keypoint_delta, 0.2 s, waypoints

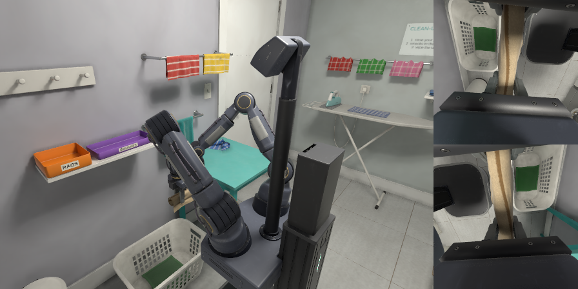R -89 713 1056, 0 100 0, -72 0 70, 28. L -172 714 972, 0 100 0, 71 0 -70, 30. Base. Camera 796, 0 40 92, 100 -1 0

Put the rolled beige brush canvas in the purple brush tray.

R499500500498501504504500497 L499500500497501503503501497 B501507500
